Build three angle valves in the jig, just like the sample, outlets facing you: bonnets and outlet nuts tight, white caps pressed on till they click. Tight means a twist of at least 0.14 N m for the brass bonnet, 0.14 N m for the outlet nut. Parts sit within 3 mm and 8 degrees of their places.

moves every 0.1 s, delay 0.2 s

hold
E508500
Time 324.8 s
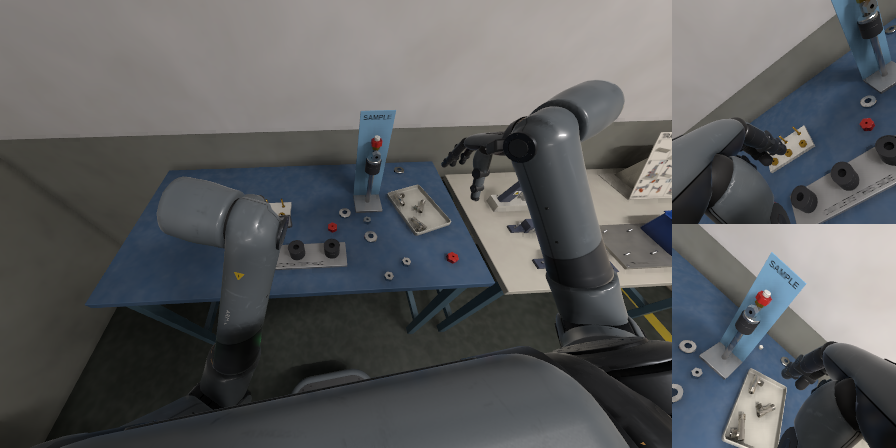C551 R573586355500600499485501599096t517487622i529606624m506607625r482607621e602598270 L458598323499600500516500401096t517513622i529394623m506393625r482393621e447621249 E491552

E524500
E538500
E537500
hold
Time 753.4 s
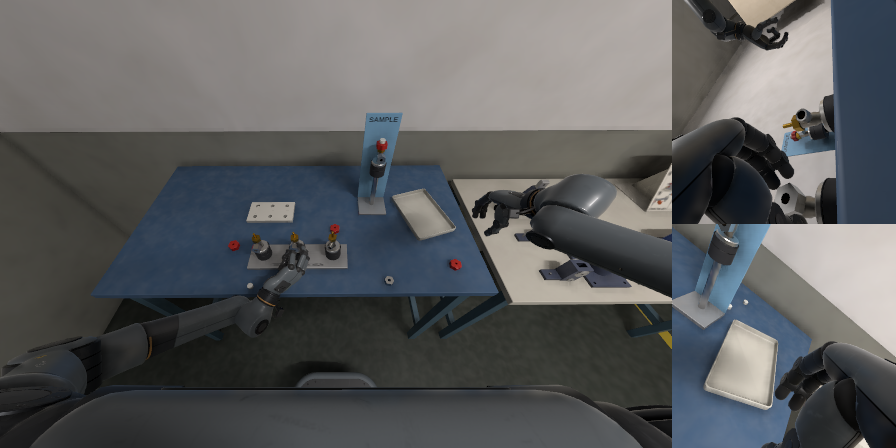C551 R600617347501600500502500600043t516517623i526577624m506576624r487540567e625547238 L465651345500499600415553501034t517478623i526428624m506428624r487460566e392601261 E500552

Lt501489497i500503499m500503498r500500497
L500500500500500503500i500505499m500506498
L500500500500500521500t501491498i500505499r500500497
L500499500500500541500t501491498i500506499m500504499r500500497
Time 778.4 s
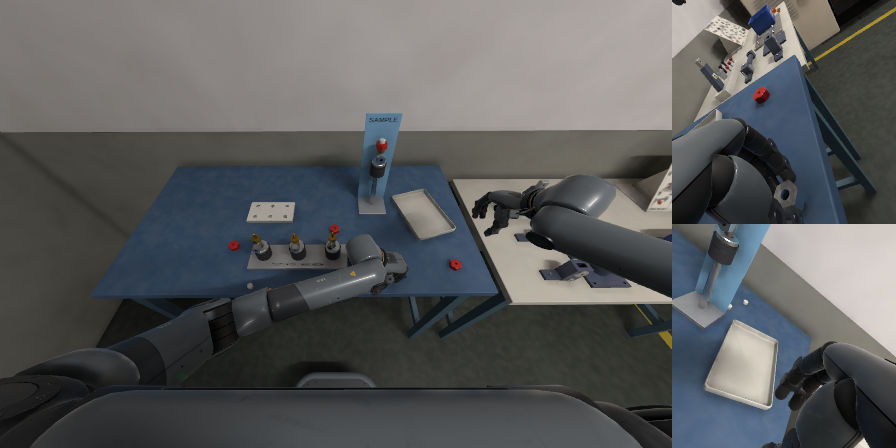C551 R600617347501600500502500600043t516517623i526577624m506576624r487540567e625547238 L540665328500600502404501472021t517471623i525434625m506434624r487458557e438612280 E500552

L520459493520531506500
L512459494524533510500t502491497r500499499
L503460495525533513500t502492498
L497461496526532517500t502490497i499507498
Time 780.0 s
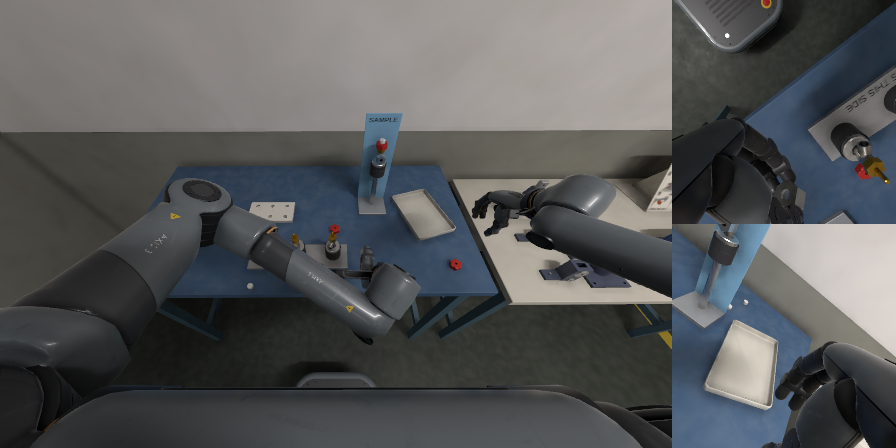C551 R600617347501600500502500600043t516517623i526577624m506576624r487540567e625547238 L516633330499526596499404526020t517470623i525434625m506435624r486457556e440569313 E500552

L465529511504502511500t502491498
L480516517502501506500
L494505520
L500500513t502489497m500503499
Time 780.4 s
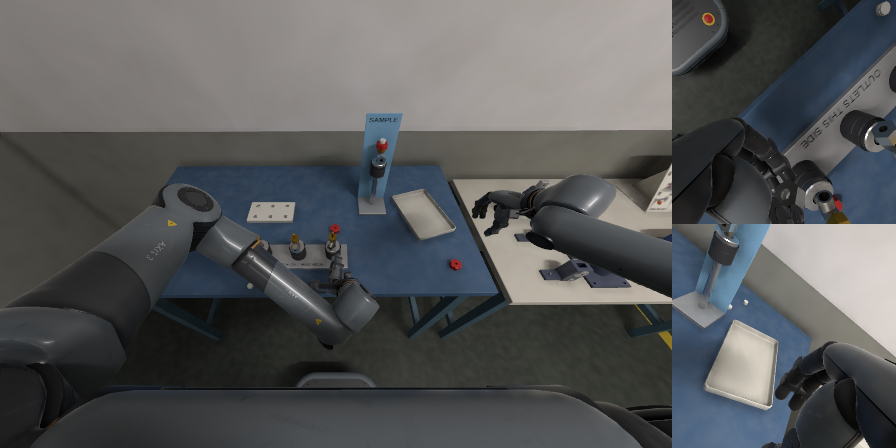C551 R600617347501600500502500600043t516517623i526577624m506576624r487540567e625547238 L497648334499519598519404519020t517471623i525434625m506435624r486457556e434571312 E500552

L500499504500500500500t502491498m500502500
hold
hold
L498500501499503500500
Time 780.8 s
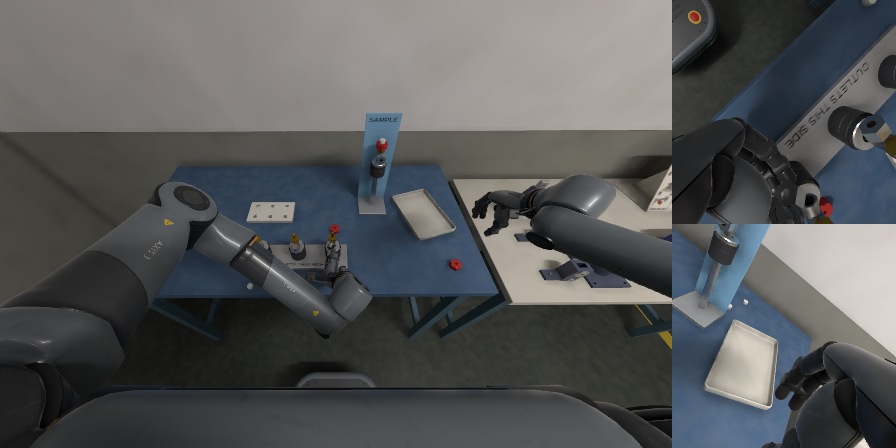C551 R600617347501600500502500600043t516517623i526577624m506576624r487540567e625547238 L495649339499518598521404518020t517471623i525434625m506435624r486457556e433570312 E500552

L496500502498507500500
L495500502499509500500
L494500502499509500500
L494499502499509500500
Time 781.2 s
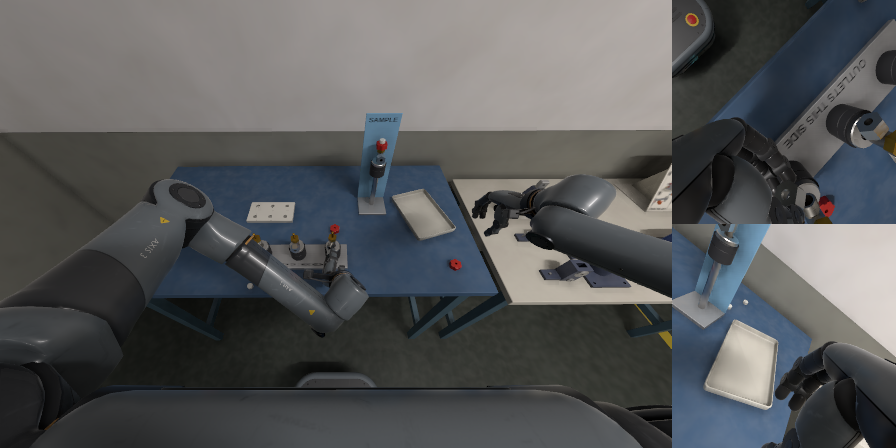C551 R600617347501600500502500600043t516517623i526577624m506576624r487540567e625547238 L495649340504519598522404518020t517471624i525434625m506435625r486457556e431569313 E500552

L494499502500509499500
L495500502500509499500
L495500501500509500500
L495500502501508500500
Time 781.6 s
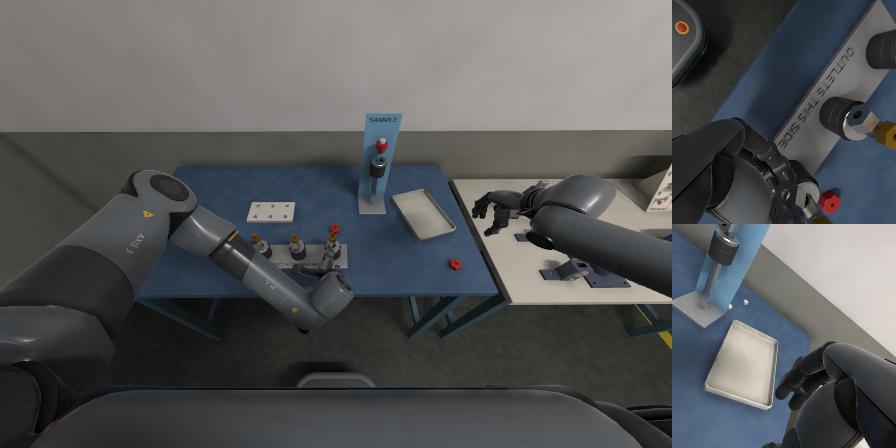C551 R600617347501600500502500600043t516517623i526577624m506576624r487540567e625547238 L493649341518520596524404516020t517471624i525434625m506435625r486457556e426564313 E500552

L495500502501508500500
L497499503
L500500503
L501500503
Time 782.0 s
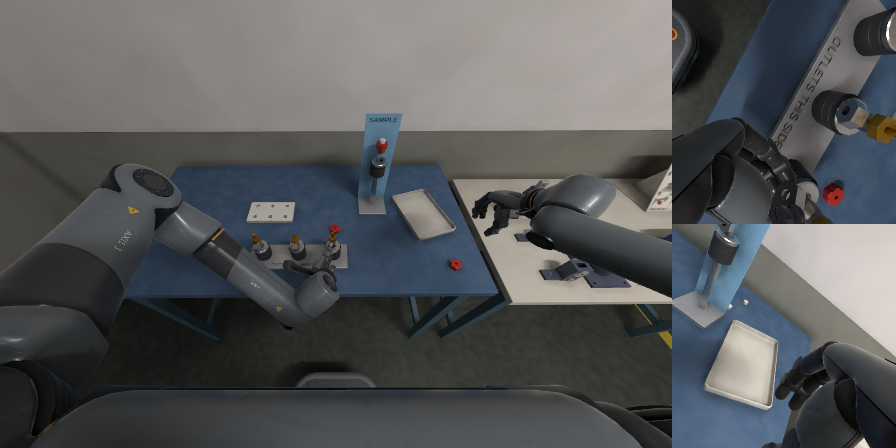C551 R600617347501600500502500600043t516517623i526577624m506576624r487540567e625547238 L491649341530519593526404512020t517471624i525434625m506435625r486457556e421561312 E500552

hold
hold
hold
L500500501500501499500
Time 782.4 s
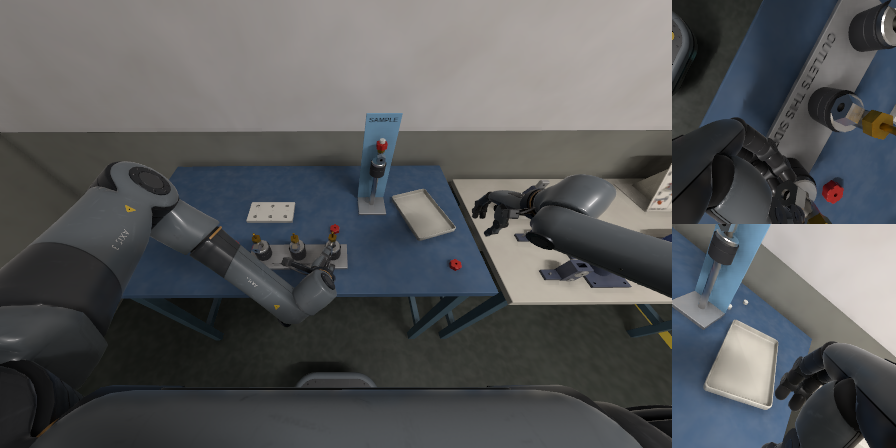C551 R600617347501600500502500600043t516517623i526577624m506576624r487540567e625547238 L491649342531519593526404511020t517471624i525434625m506435625r486457556e421561312 E500552

L500500503500502499500
L500500503
L501501502
L501501502502500499500
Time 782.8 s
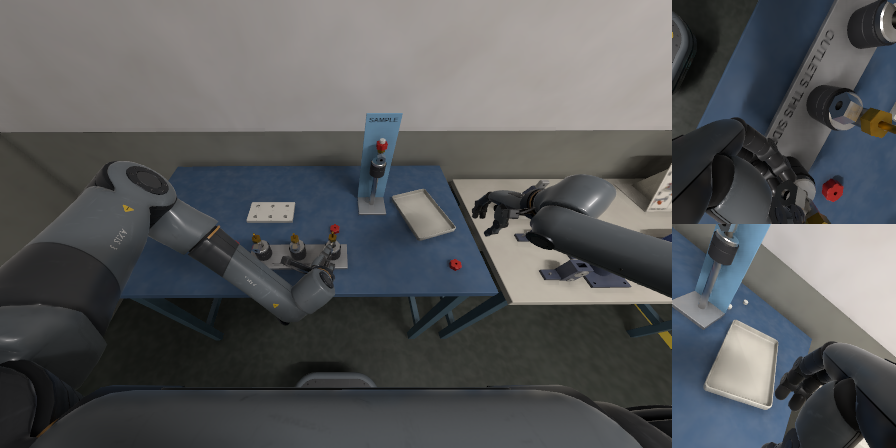C551 R600617347501600500502500600043t516517623i526577624m506576624r487540567e625547238 L491649343532519593525404511020t517471624i525434625m506435625r486457556e421560312 E500552

L501501502504500498500
L501502502507500497500
L501503502509500497500
L501503502509500497500
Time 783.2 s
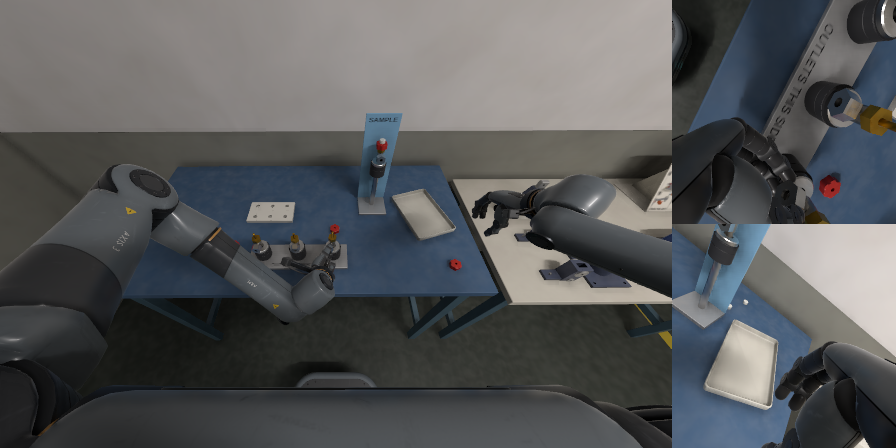C551 R600617347501600500502500600043t516517623i526577624m506576624r487540567e625547238 L492650344533514593523403507020t517471624i525434625m506435625r486457556e421562312 E500552

L501502503507500497500
hold
Lt501490498m500503499
Lt500491498m500502499
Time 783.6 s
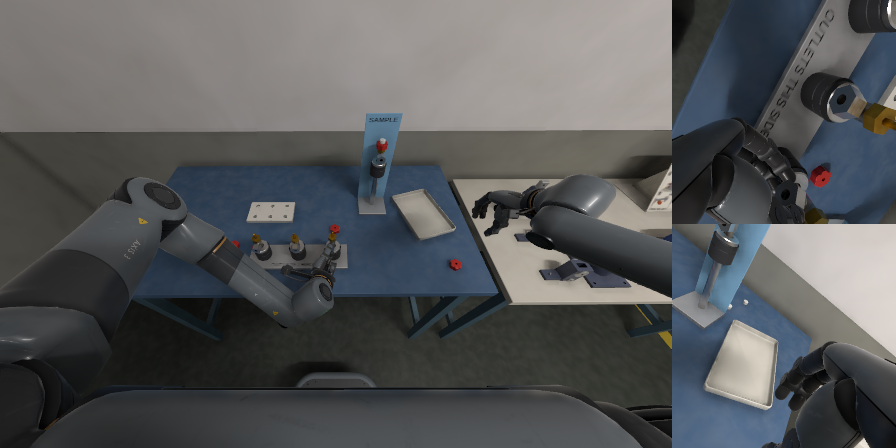C551 R600617347501600500502500600043t516517623i526577624m506576624r487540567e625547238 L492650345533502594519402496020t517471624i525434625m506435624r486457556e422567311 E500552

hold
hold
L506500500503487518500
L512500499505475535500
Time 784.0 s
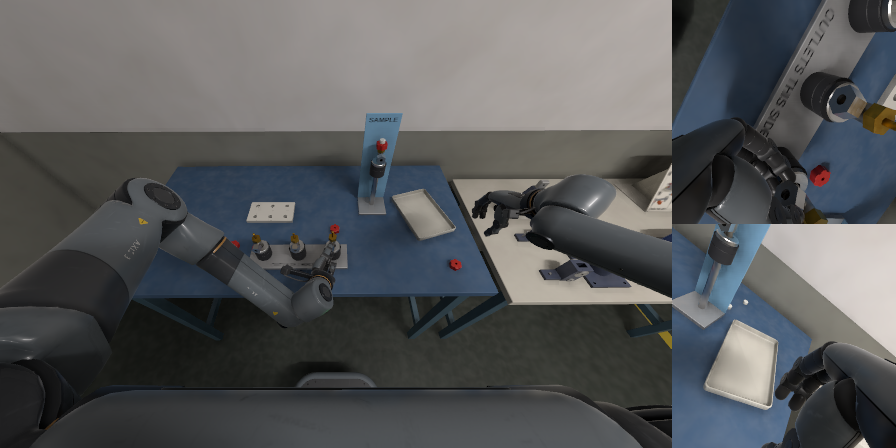C551 R600617347501600500502500600043t516517623i526577624m506576624r487540567e625547238 L492650345533502594519402496020t517471624i525434625m506435624r486457556e422567311 E500552

L514502496505475542500t502489497
L511502496505481543500t502487496i499509497m500503499
L506501496503490542500t502485496i499510497
L501500497501496539500t502486496m500504499
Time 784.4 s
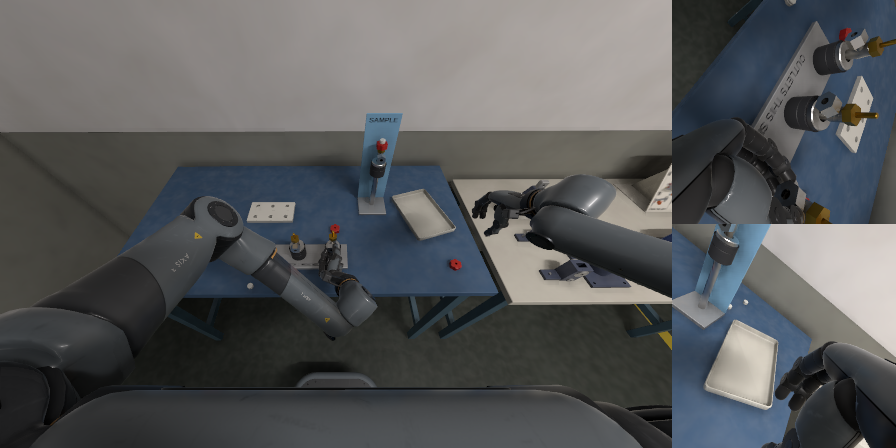C551 R600617347501600500502500600043t516517623i526577624m506576624r487540567e625547238 L495651345502503600564423501020t517471624i525434625m506435624r486457556e442577311 E500552

L499500498500498524500
L500499498500499508500
hold
hold
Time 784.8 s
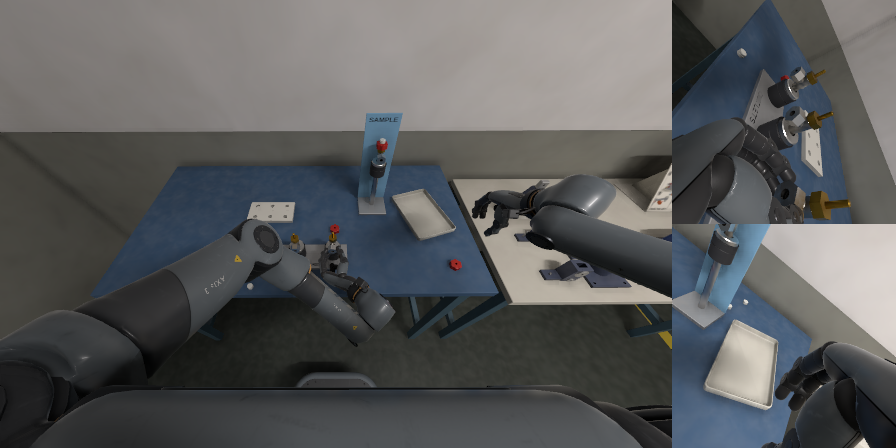C551 R600617347501600500502500600043t516517623i526577624m506576624r487540567e626547238 L496651344495499600591459504019t517471623i525434625m506435624r486457556e460584304 E500552

L500500498500500500500t502490498i499508498m500503499
Lt501497499i500503499m500501499
Lt500501500i500499500m500499500
L500499498500500497500t500501500i500498500
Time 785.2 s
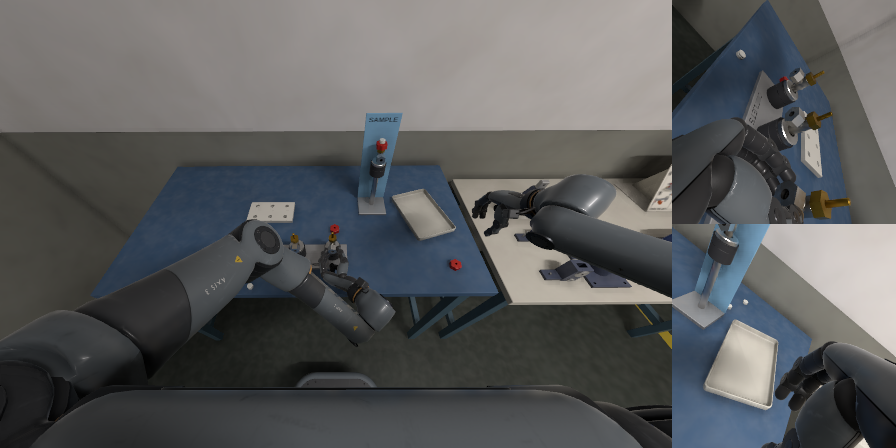C551 R600617347501600500502500600043t516517623i526577624m506576624r487540567e625547238 L496651344495500600591459504020t516471623i525434625m506435624r486457556e460585304 E500552

L499499496501502479500t500501500i500498500m500498500e483491510
L498500495502503459500t500502500i500498500m500498500e465485516
L498500495501503450500t500506500i500495500m500494500r500501502
L498500496501503448500t501506500m500494500r500501505
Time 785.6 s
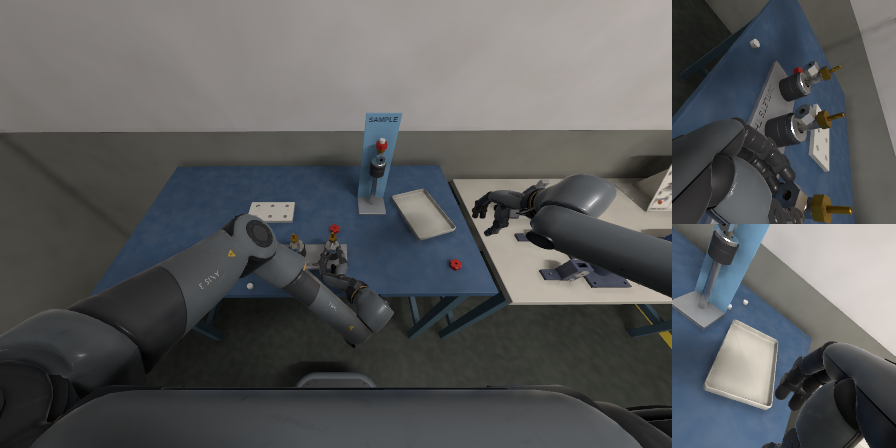C551 R600617347501600500502500600043t516517623i526577624m506576624r487540567e625547238 L495651343497499600580440502024t516473624i525432625m506433625r486457556e457583306 E500552

L498499497501502448500r500501505
L499500499500502449500r500501505
L500500500501502449500t500501500r500501505
L499500500501502448500r500501505
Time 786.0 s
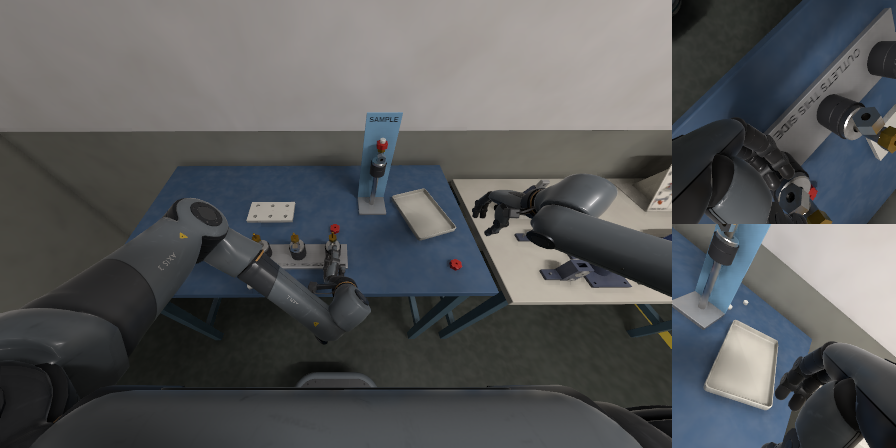C551 R600617347501600500502500600043t516517623i526577624m506576624r487540567e625547238 L495650342500499600514401499035t517479624i526427625m506427625r487458561e436577310 E500552

L498501499501501448500e455505480
L498501499501501449500
L499502500501502449500e471512478
L499503501501502449500
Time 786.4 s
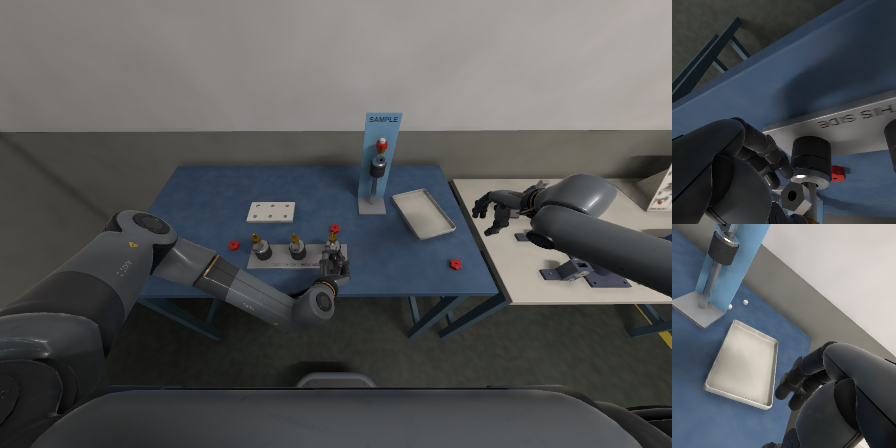C551 R600617347501600500502500600043t516517623i526577624m506576624r487540567e625547238 L495650342500498600439420499036t517479624i526427625m506427625r487459566e415578304 E500552

L499503503501501449500e494517485
L499503504501501449500
L500502504501502449500e514524491
L500502503501502452500e519526491
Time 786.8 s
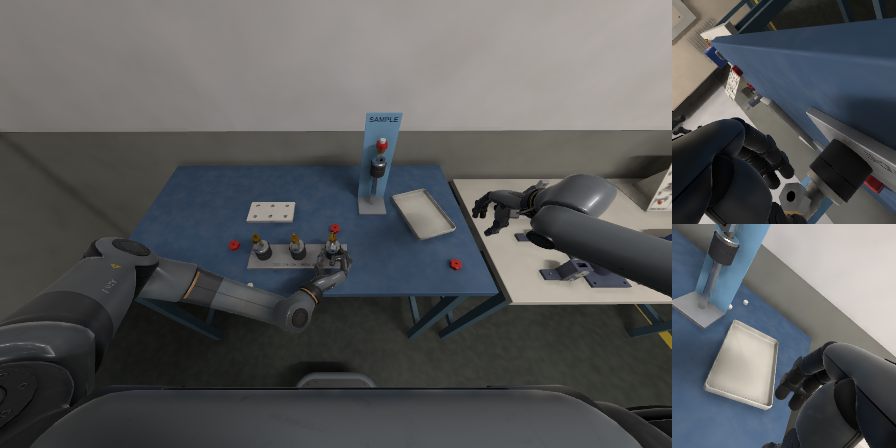C551 R600617347501600500502500600043t516517623i526577624m506576624r487540567e625547238 L495650342499498600401486499036t517479624i526427625m506427625r487459566e406585296 E500552

L501500502500501470500
L500501500500500490500
hold
L500500500
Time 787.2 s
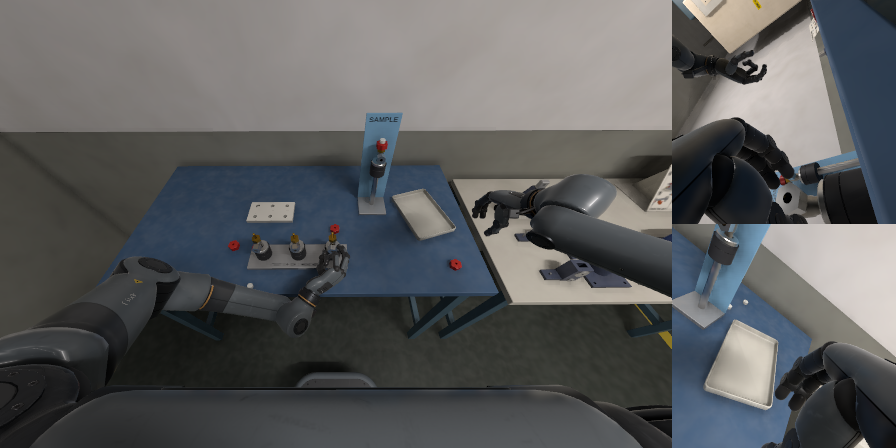C551 R600617347501600500502500600043t516517623i526577624m506576624r487540567e625547238 L495651343501499600408540501036t517479624i526427625m506427625r487459566e412594292 E500552

Lt500497500i500503500m500503500
Lt500495500i499506500m500508500
L500500501m500507500
Lt500496500i499506500m500505500
Lt500496500i499505500m500504500
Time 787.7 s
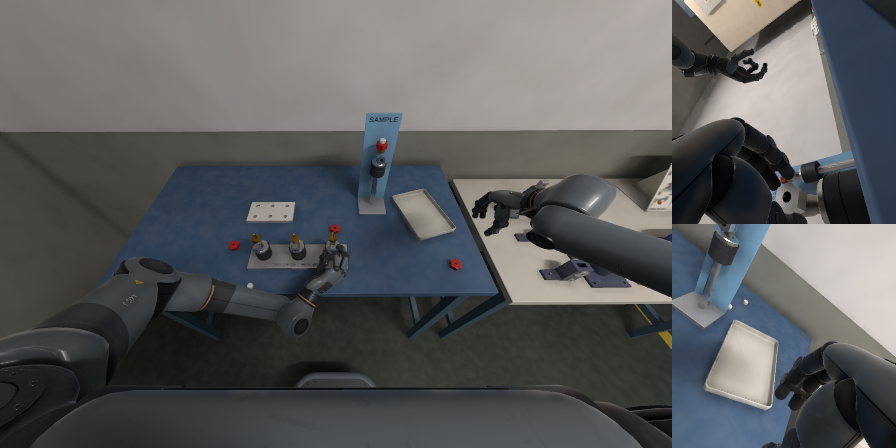C551 R600617347501600500502500600043t516517623i526577624m506576624r487540567e625547238 L495651344500498600408540501031t517477624i526429625m506430625r487459566e412595292 E500552

Lt500496500
L500500500500500503500t500497499i500502499m500501499
L500500500500500521500t501492498i500505498m500503498r500500498
L499500500500500541500t501486496i499507497m500506497r500500497
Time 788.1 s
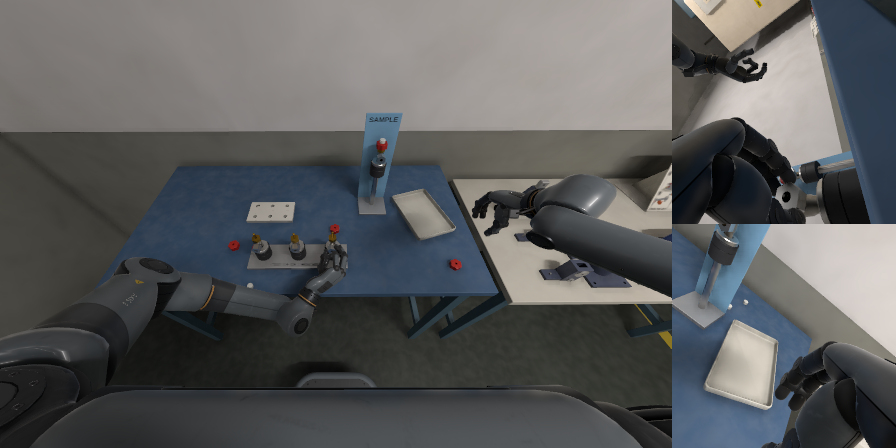C551 R600617347501600500502500600043t516517623i526577624m506576624r487540567e625547238 L495651344500498600408540501022t517474624i525435625m506435625r487459566e412595292 E500552

L498500501500500550500t501486496i499508498e484473511
L499500500500500552500t501486496i499509498m500506498r500500497
L500499500500500552500r500500497e499481512
L501499500499500551500
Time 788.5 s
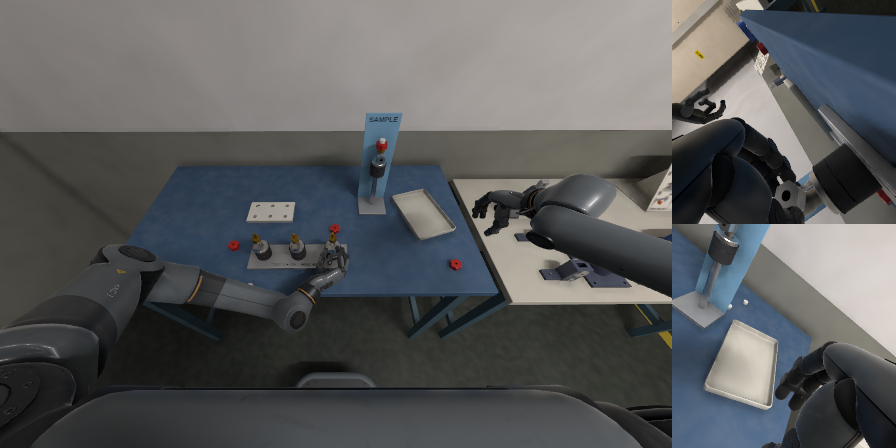C551 R600617347501600500502500600043t516517623i526577624m506576624r487540567e625547238 L495651344500498600400490500020t517472623i525435624m506436624r487459564e407586295 E500552

L501499500499500552500r500500497e522485521
L500499499500499552500
L500499500500499552500e542491523
L500499500500499552500i499510497r500499498
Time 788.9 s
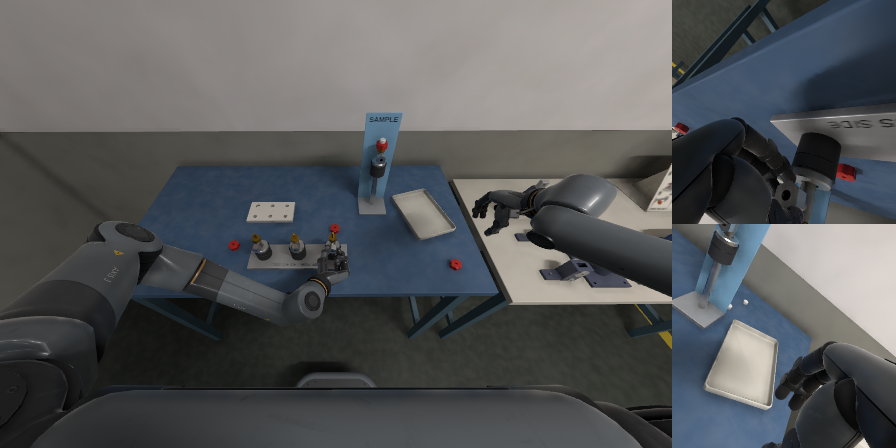C551 R600617347501600500502500600043t516517623i526577624m506576624r487540567e625547238 L495650344502499600436423500019t517471623i525435625m506437624r487459561e411579302 E500552

L500499499500499552500
L500499499500499552500
L501499500500499552500r500499498
L501499499501499552500
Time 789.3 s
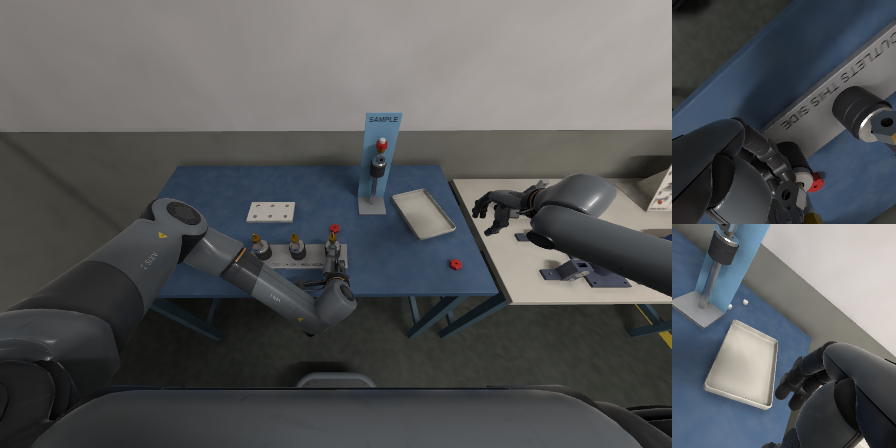C551 R600617347501600500502500600043t516517623i526577624m506576624r487540567e625547238 L495650344503499600509400499019t517471623i525434625m506437624r487458558e430577310 E500552

L501499499501498552500
L501499499501498548500
L501498499501499530500
hold
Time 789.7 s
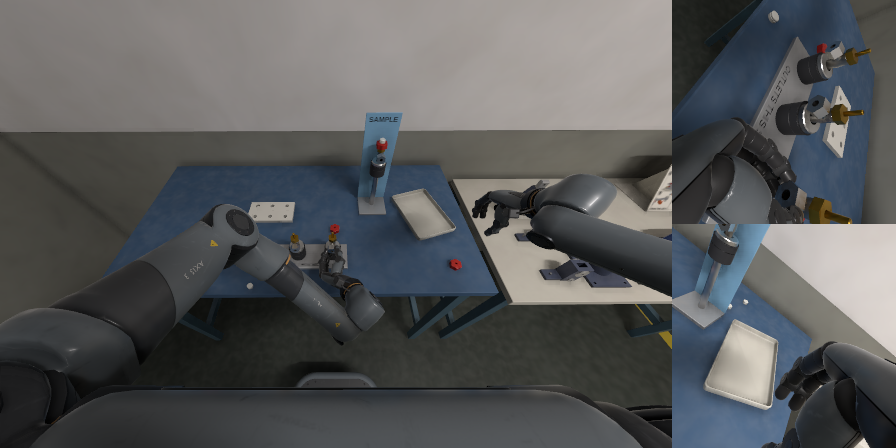C551 R600617347501600500502500600043t516517623i526577624m506576624r487540567e625547238 L495651344502500600577437498019t516471623i525435625m506437624r486457556e452581308 E500552

L499499499500499501500
hold
L500499499
L501499499501500500500
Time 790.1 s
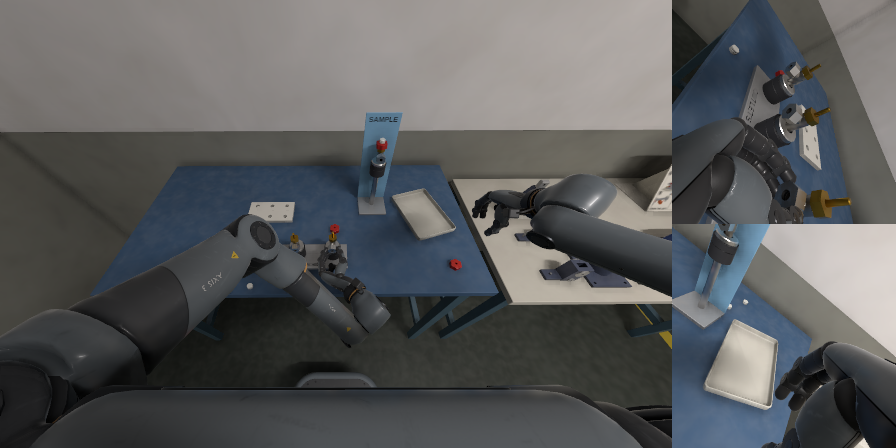C551 R600617347501600500502500600043t516517623i526577624m506576624r487540567e625547238 L495651344501501600591459499019t516471623i525435625m506437624r486457556e458583306 E500552

Lt502491498i499507498m500504499
L500499498t501497500i500502500m500501500
L499499498t500501500i500499500m500499500
Lt500501500i500499500m500499500
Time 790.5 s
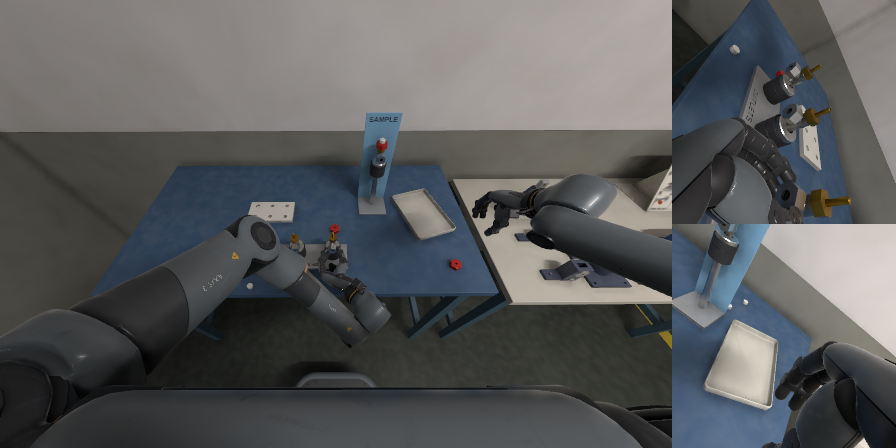C551 R600617347501600500502500600043t516517623i526577624m506576624r487540567e625547238 L495651344501500600591459499019t516471623i525435625m506437624r486457556e458583305 E500552

L499499498500500495500t500502500i500498500m500498500e499495503
L500499497500500476500t500502500i500498500m500498500e483491508
Re500506499 L500500496500500458500t501506500i501494500m500493500r500501502
L499500495500500450500r500501505
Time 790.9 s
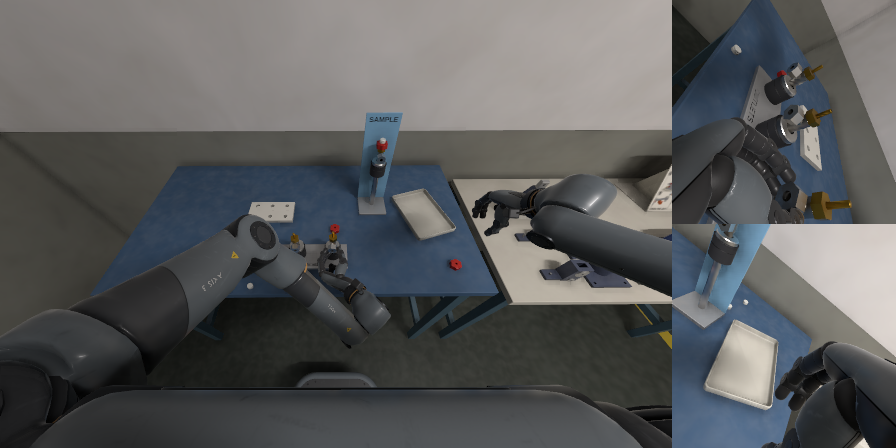C551 R600617347501600500502500600043t516517623i526577624m506576624r487540567e625547238 L495651344501500600590456499023t516473623i525433625m506434625r486457556e458582306 E500552

L498500496500500448500r500500506
L498500498500500448500r500501505
L500500499501500448500r500501505
L500500500501501449500r500501504
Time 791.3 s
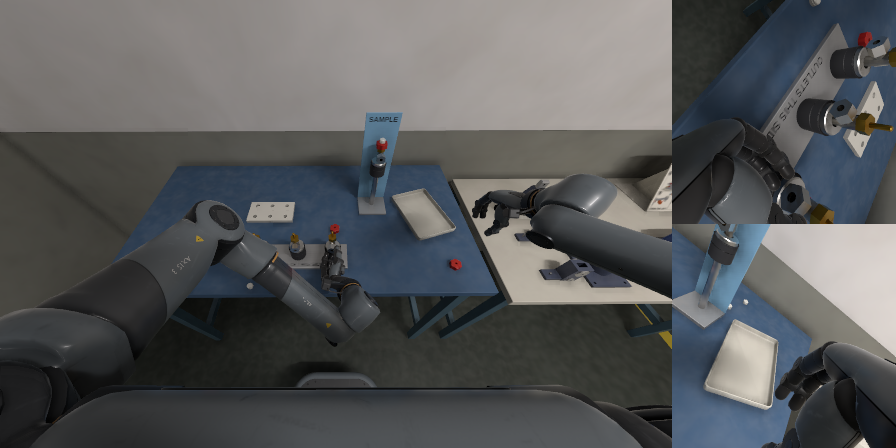C551 R600617347501600500502500600043t516517623i526577624m506576624r487540567e625548238 L495650342501500600540408499035t517479623i526427625m506428625r487458560e440578310 E500552

L499500500501501449500r500501503e453500485
L499500500501501448500
L499501499501502448500r500500501e463509477
L498502500501502449500
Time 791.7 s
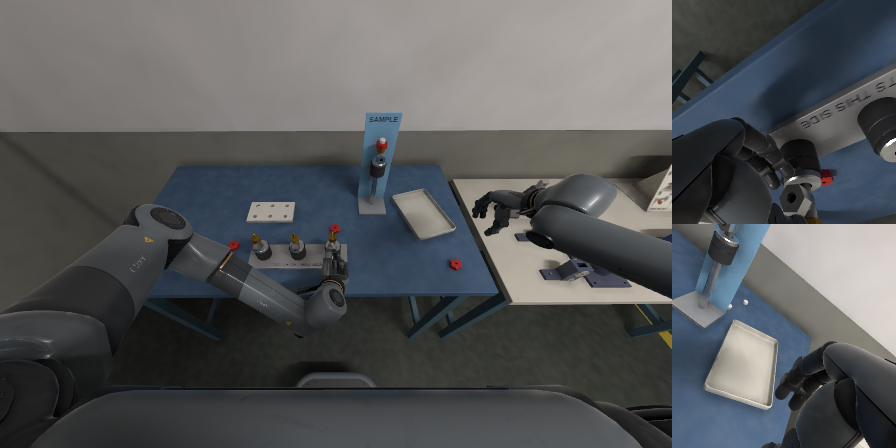C551 R600617347501600500502500600043t516517623i526577624m506576624r487540567e625548238 L495650342500499600464407499036t517479623i526427625m506427625r487460566e418578306 E500552

L499502501501502449500e483515481
L499503502501501449500
L500502504501501449500e506521490
L500502504501501449500e516524492
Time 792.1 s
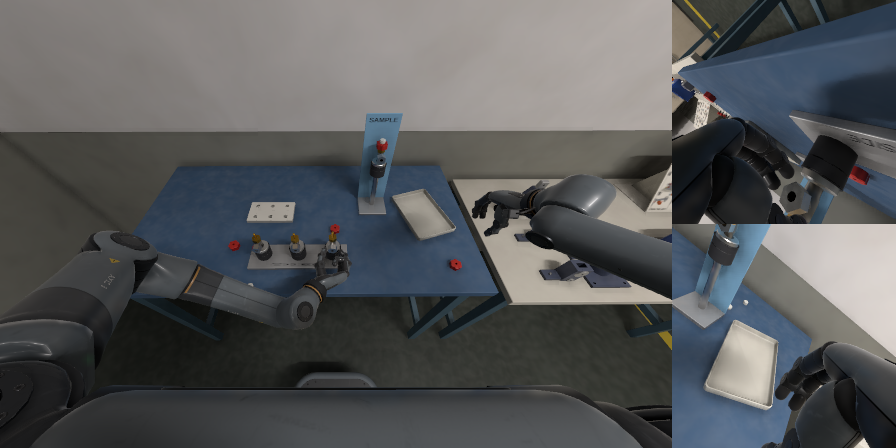C551 R600617347501600500502500600043t516517623i526577624m506576624r487540567e626548238 L495650342499499600408460499036t517479623i526427625m506427625r487460567e406583297 E500552

L501501504501501454500e520526491
L501501501501501472500
L500500500
hold
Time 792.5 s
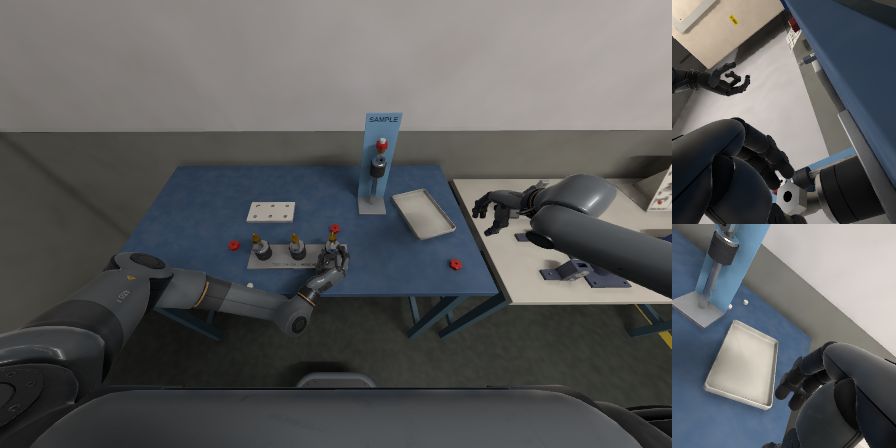C551 R600617347501600500502500600043t516517623i526577624m506576624r487540567e625548238 L495651344499499600406533500036t517479623i526427625m506427625r487460567e411593292 E500552

hold
Lt500498501i500505500m500504500
L500500501t500492501i499507500m500505500
Lt500490500i499507499m500505500
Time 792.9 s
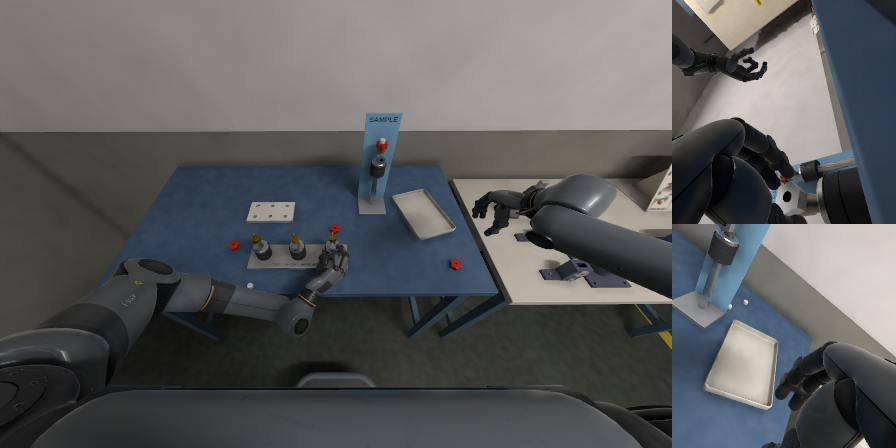C551 R600617347501600500502500600043t516517623i526577624m506576624r487540567e625548238 L495651344500498600409540500036t517479623i526427625m506427625r487460567e412595292 E500552

Lt500494500i499507500m500505500
Lt500499500i500504500m500505500
L500500500500500503500t501495498i500504499m500502499r500500499
L500500500500500522500t501488497i500506498m500503498r500500497
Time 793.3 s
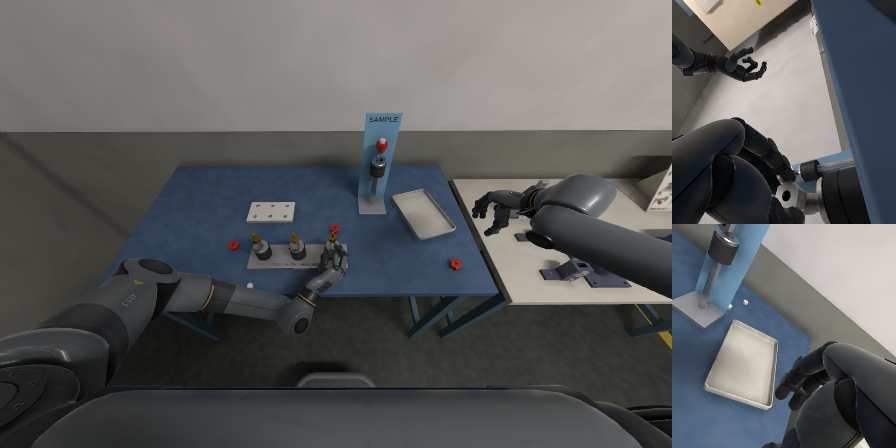C551 R600617347501600500502500600043t516517623i526577624m506576624r487540567e625548238 L495651344500498600408540500023t516473624i525434625m506434625r487460567e412595292 E500552

L500500501500500542500t501486496
L499500501500500550500t501489497r500500497e484473511
L499499500499500551500t502488497i499508498m500504499r500500497
L500499500499500551500t502487496i499509497m500505498r500500497e499481512
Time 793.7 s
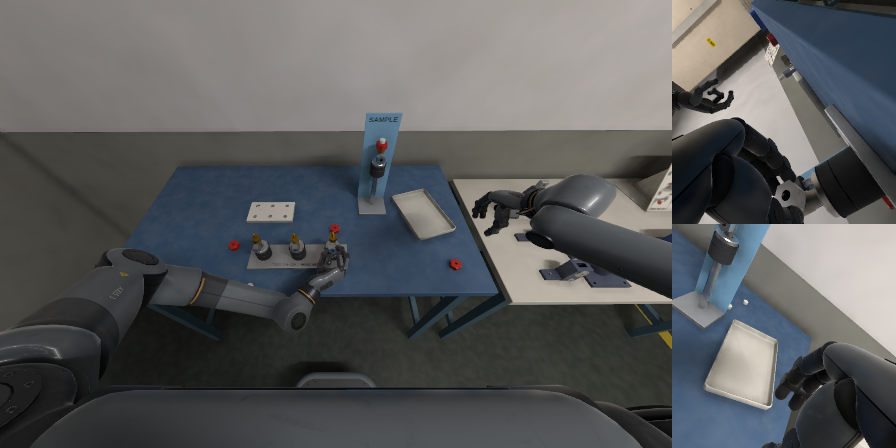C551 R600617347501600500502500600043t516517623i526577624m506576624r487540567e625548238 L495651344500498600400499500020t516471623i525434625m506435624r487460564e408590294 E500552

L501499500500500551500r500500497
L501500500500500552500r500500497e523485522
L500500500499500552500t502487496
L500500500499499552500r500499497
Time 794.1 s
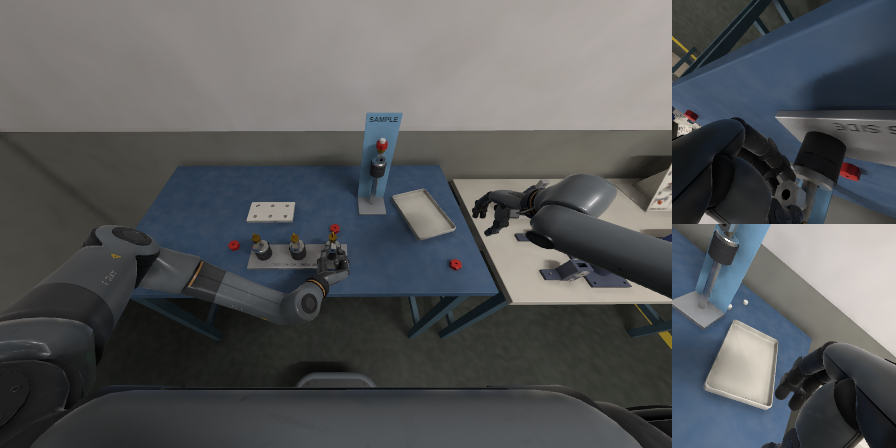C551 R600617347501600500502500600043t516517623i526577624m506576624r487540567e625548238 L495650344501498600429430499019t516470623i525434625m506436624r487460560e408581299 E500552

L500500500500499552500e549496519
L500500500500499553500
L500500500500499553500r500499499
L501500499500498552500
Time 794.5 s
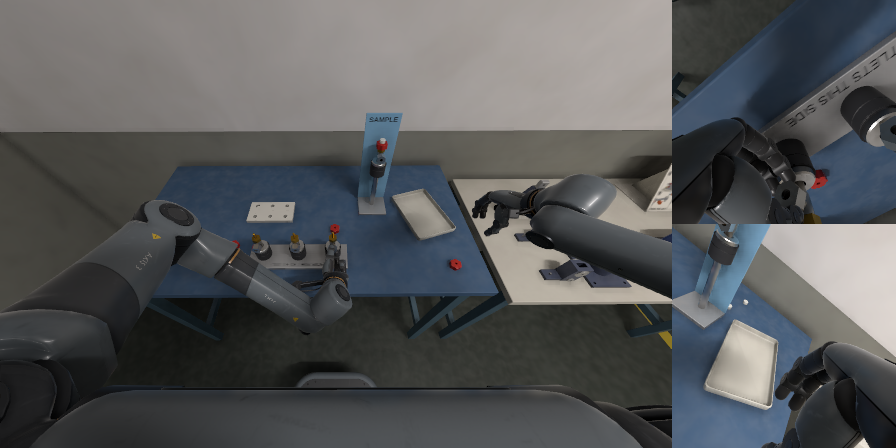C551 R600617347501600500502500600043t516517623i526577624m506576624r487540567e625548238 L495651345503499600499400499019t517470623i525434625m506436623r487459557e424577309 E500552

L501500499500498551500
L500499499500499551500
L500499500500499548500
L501498500501499530500
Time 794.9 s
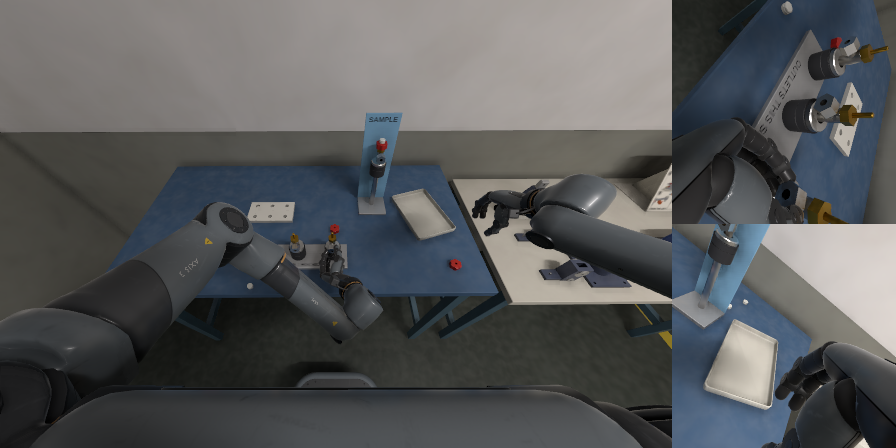C551 R600617347501600500502500600043t516517623i526577624m506576624r487540567e625548238 L495651344502501600570429499019t517470623i525434625m506436623r486458556e446579309 E500552

L501498499501499511500
L499499499
hold
hold
